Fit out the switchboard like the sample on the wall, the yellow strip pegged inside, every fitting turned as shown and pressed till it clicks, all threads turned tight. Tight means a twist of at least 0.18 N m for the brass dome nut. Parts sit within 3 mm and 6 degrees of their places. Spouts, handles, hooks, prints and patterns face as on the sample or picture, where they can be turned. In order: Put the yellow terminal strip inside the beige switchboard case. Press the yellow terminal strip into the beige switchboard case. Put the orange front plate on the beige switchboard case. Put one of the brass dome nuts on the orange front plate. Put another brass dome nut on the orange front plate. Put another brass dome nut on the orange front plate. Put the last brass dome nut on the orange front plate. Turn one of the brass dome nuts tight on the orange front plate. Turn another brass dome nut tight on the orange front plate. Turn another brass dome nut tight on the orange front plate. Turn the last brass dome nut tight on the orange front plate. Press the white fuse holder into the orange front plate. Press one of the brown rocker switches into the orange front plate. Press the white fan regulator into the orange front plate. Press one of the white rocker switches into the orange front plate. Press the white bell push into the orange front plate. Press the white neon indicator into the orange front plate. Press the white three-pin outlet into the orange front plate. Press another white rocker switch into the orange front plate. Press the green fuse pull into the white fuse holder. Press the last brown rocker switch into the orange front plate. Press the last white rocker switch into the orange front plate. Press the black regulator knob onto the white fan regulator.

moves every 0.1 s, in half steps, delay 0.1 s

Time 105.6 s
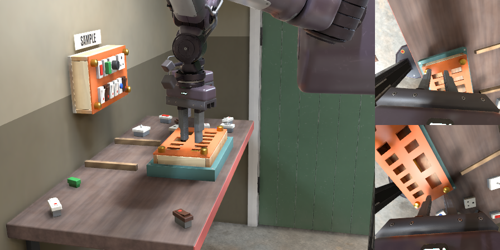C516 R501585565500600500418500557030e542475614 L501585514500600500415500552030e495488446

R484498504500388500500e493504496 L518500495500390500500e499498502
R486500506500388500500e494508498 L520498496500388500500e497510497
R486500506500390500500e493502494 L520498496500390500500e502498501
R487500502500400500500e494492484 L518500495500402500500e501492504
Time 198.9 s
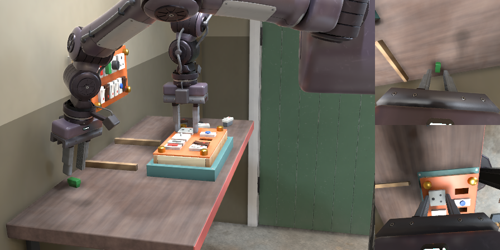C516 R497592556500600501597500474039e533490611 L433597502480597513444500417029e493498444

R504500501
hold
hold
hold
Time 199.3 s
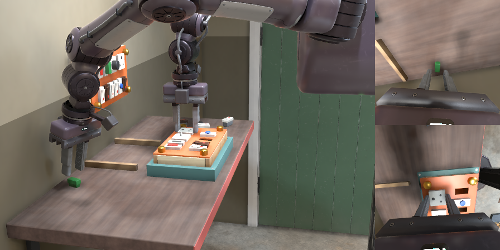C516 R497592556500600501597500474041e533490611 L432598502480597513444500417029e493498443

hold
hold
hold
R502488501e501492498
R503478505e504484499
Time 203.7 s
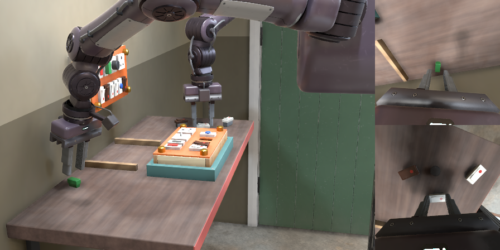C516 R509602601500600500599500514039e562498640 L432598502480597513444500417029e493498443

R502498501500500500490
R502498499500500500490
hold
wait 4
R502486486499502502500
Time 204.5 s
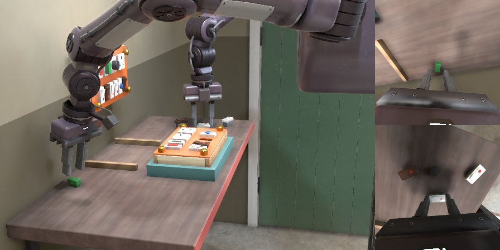C516 R509602601500600500599500513039e562498640 L432597502480597513444500417029e493498443

R501470469499504502500
R500446444500510500500
R498428416501514498500e459466471
R499426393501516498500e444462458
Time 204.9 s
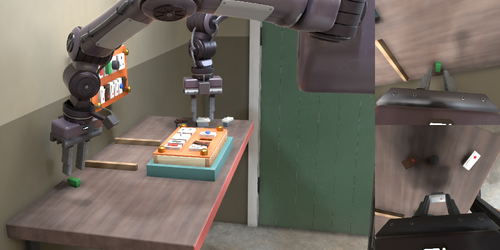C516 R509594592499600500600501507039e561496639 L432597502480597513444500417029e493498443

R498440380500520500500e432456440
R499464379500522500500e426460428
R499484379500520500500e424478421
R499496379498520499500e425498415
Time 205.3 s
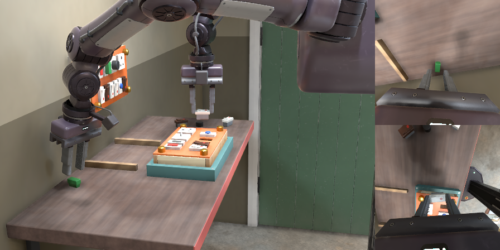C516 R508583566500600501600500493039e547487626 L432597502480597513444500417029e493498443

R498498380498520499500
R499500391500520500500
R500502408500516500500
R501506435498510501500
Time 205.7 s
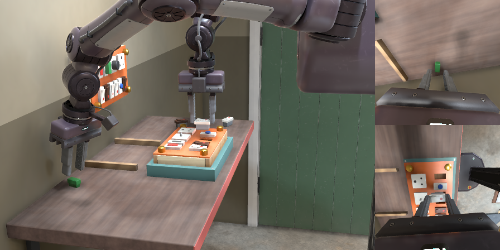C516 R508583541501600501598500478039e532487607 L432598502480597513444500417029e493498443

R501510463498506501500
R502508486
hold
hold
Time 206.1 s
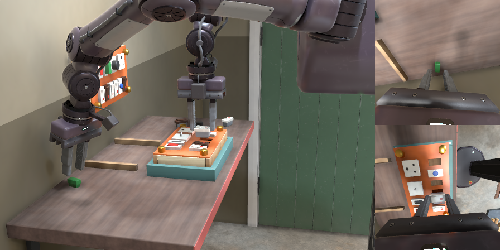C516 R507585533500600500597500474039e527489599 L432598502480597513444500417029e493498443

hold
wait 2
R503500503
R503500505
R503500503500502500500
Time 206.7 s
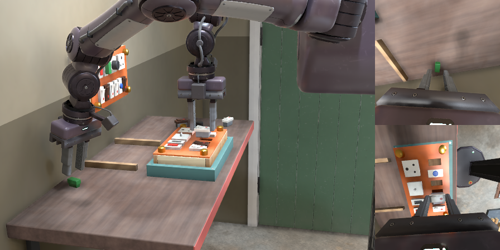C516 R507585534500600500597500474039e527490600 L432598502480597513444500417029e493498443

hold
hold
R502502501 L504504501500496500500
R503506503 L503510503500494500500
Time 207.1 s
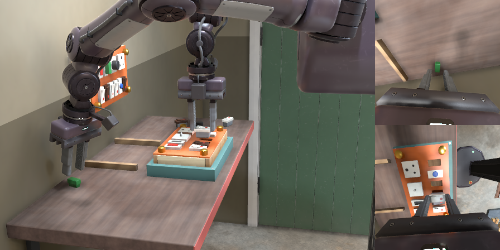C516 R507585534500600500596500474039e527490600 L432598502480597513444500417029e493498443

R503512503 L501520502
R502514501 L501524502499498502500
R502512501 L502522501
R504510501 L504514501500500500471
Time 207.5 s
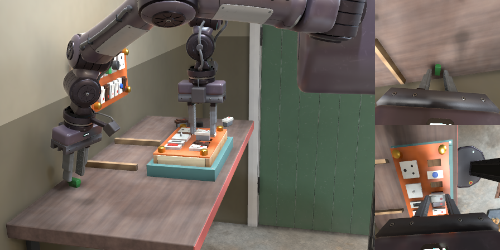C516 R507587534501600500596499473039e527491599 L432602502480597513446500416029e493501444

R504508501e499500498
R504506501
hold
hold
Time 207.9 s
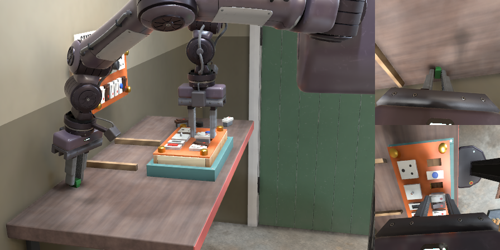C516 R507589534500600500596500474039e526492599 L432604502480597513446500416014e493502445

hold
L502498501
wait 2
R501504502
R501508502
R502516501
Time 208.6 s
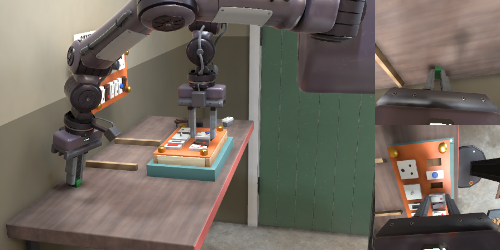C516 R507590534500600500596500474039e526492599 L432604502480597513446500416013e493502445

R504522501
R504526501
R503530503
R503532503
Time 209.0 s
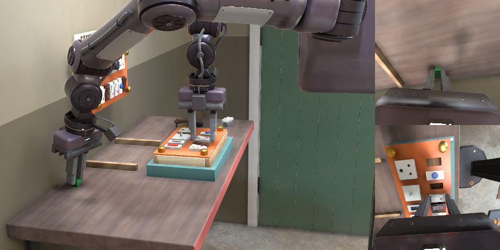C516 R507592534500600500596500473039e526493599 L432604502480597513446500416013e492502445

R503530503
hold
R503530503
hold
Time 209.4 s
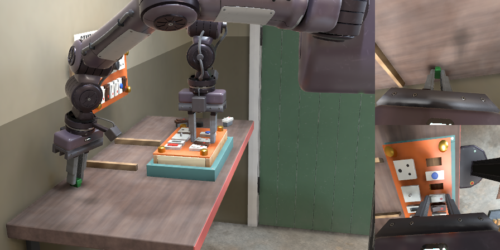C516 R507593534500600500596500474039e526494598 L432604502480597513446500416013e492502445

hold
R503514503
R503502503500500500510
R504500501
hold
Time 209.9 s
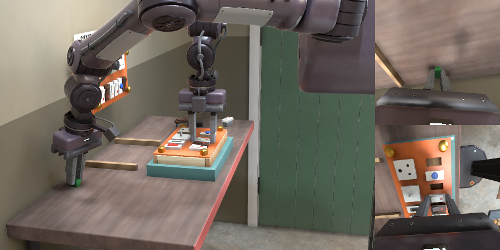C516 R507593534500600500596500474039e526494599 L432604502480597513446500416013e492502445

hold
hold
hold
hold
R501486502 L513488500500510500500
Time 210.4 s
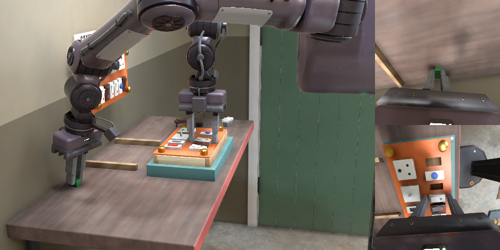C516 R508593534500600500596500474049e526494599 L432604502480597513446500416013e493502445

R500472506500498500500 L526472497500522500500
R500464521500494500500 L547448495500540500500
R496466541500490500505e521474534 L566430497500560500500
R491478570500484500500e532476553 L578426498500576500500
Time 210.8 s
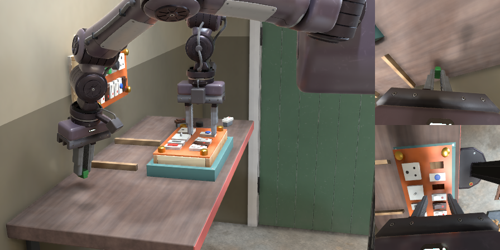C516 R507587537500600500597500477049e527491601 L439596501483597517428500430013e495497439

R484492595500478500500e541486566 L586434505500588500500e527472460
R481500611500476500500e548492571 L586456511498594499500e515494471
R479500619500474500500e551494567 L583478516498594499500
R479500619500472500500e554496564 L579492522501594498500
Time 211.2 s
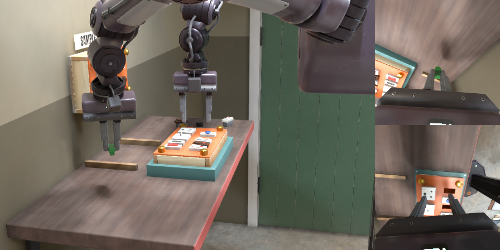C516 R503585558500600500600500493054e536487615 L457584502497597524401499490013e501491429

R481500620500472500500e553496553 L575496529501594498500
R481500620500472500500e551496547 L571498534500594500500
R481500620500472500500e545498539 L567498541499594502500
R481508620502472501500 L561500546500594500500
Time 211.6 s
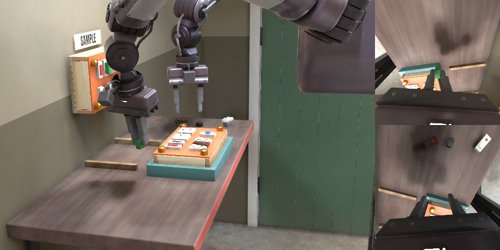C516 R498585585501600500599500514054e549486628 L473584508514597520419500558013e500487433

R479520617501472502500e529526530 L557498553500594500500
R481536605499474502500e518538524 L551498559500592500500
R486546590500478500500e506544516 L548500562500590500500
R491538564502484501500e501536511 L540500560500582500500
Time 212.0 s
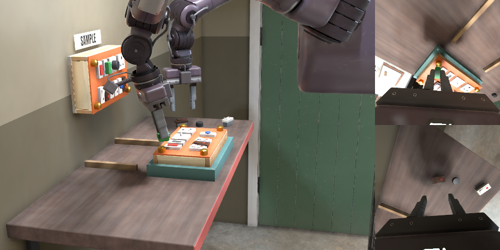C516 R494591610500600499594500534054e557490635 L485583521523597505477500597013e496481451

R495524536502490501500 L533502552500568500500
R498510514 L523506536502548501500
L513510520502528501500
L505508506502512501500
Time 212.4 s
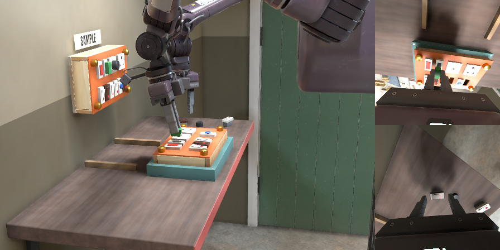C516 R492596617500600500592500540054e557495636 L491585532523597494523500597013e497477471

L502504499
hold
L502498499
hold
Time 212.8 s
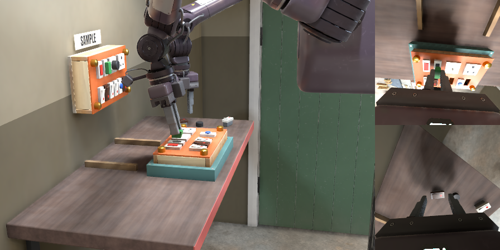C516 R492596617500600500592500540054e557495636 L491586532523597494526500597013e497478473

hold
R502498494 L501498496
L500500494
hold
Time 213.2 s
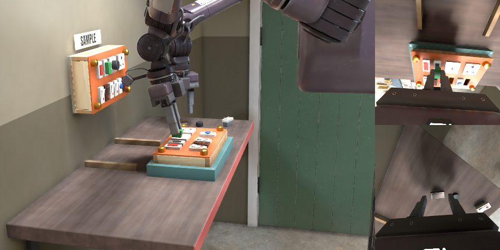C516 R492596617500600500592500540054e557495636 L491585532523597494526500597013e497478473

R503498497
hold
hold
R501502496500498500500 L501502498
R503510497500496500500 L501506498500502500500
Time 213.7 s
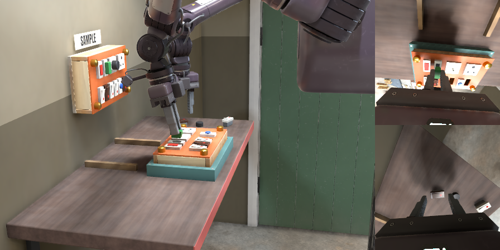C516 R492596617500600500592500540054e557495636 L491586532523597494526500597013e497478473

R503518497500496500500 L501510498
R502524499 L501510498
R501520498 L501510498
R501512496499500502460 L503508497
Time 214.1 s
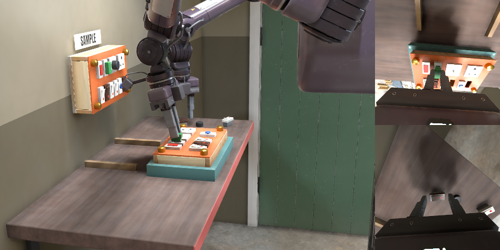C516 R493601617500600500591500542054e556497636 L491588532523597494527500596013e497479474

R501504496501500502460 L503506497
R503500497502500501460 L503506497
R503498497500500500460
R502498499500500500460
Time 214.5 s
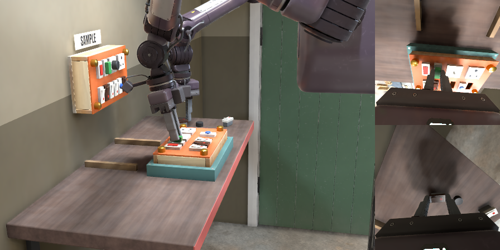C516 R493602616500600500591500542040e556498636 L491590532523597494526500596013e496480474

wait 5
L502500499
L502504499
L501508496
L501514496
L501520496
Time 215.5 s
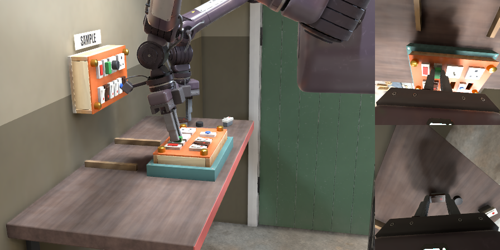C516 R493602616500600500591500542039e556498636 L491590532523597494527500596013e496480474

L503526497
L503526497
L503528497
L503530497
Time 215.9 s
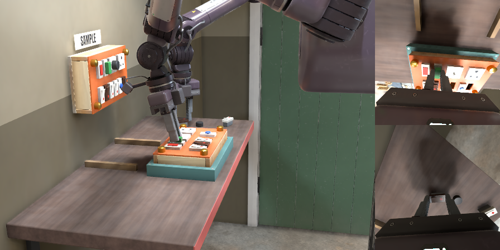C516 R493602616499600500591500542039e556498636 L491590532523597494526500596013e496481475

hold
hold
L503514497
L503502497500500500510
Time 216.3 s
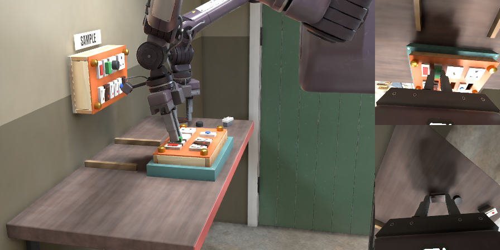C516 R493602616500600500591500542039e555498636 L491590532523597494526500596013e496481475

L503500497
hold
hold
hold
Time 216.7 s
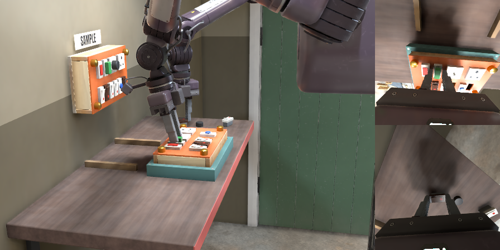C516 R492602616500600500591500542039e556498636 L491591532524597494526500596023e496481474

hold
hold
hold
R505486485500502500500 L501488496
R511470470500508500500 L500474494499500502500
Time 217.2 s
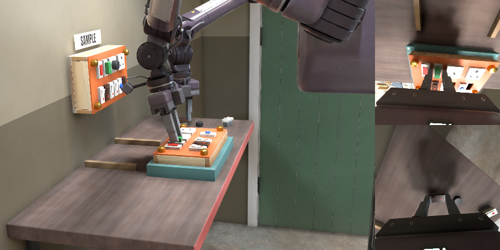C516 R493602616500600500591500541039e556498636 L491590532523597494526500596023e496481474

R520446448500518500500 L498458480501500502500
R527430423500524500500 L494448463501500504540
R534428402500530500500e491470487 L487460438502500507540
R537440390501534498500 L482480415504500507540e505492420
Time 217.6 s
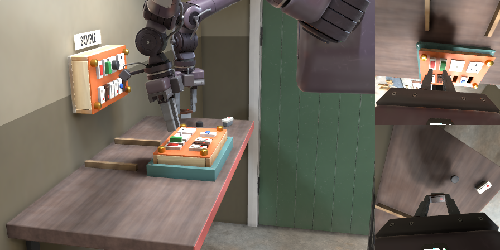C516 R497590603499600500596501528039e558494637 L489581527520598494526500596023e498475469

R538462386501536498500e468478474 L474492398503500509540e499522398
R536482386500538500500e458478465 L471498389503500511539e506530391
R538494386498538499500e452484458 L471500387503500511500e518530391
R539498391498536499500e447496455 L473500388500500513500e530522398
